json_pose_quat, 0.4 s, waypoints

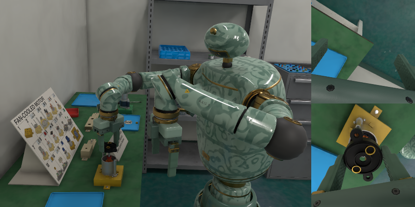R 564 -52 147, 0 -1 -100, -90 -43 0, 57. L 480 287 269, 0 0 -100, 0 100 0, 110. Base. Camera 749 907 672, -34 -88 -33, -94 34 5
{"right": {"position": [0.564, -0.052, 0.147], "rotation": [0.004, 0.846, -0.534, 0.002], "gripper": 0.057}, "left": {"position": [0.480, 0.287, 0.269], "rotation": [0.001, 0.001, -1.000, 0.000], "gripper": 0.110}, "base": [0.000, 0.000, 0.000]}

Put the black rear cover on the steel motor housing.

{"right": {"position": [0.563, -0.052, 0.137], "rotation": [0.004, 0.846, -0.534, 0.003], "gripper": 0.052}}
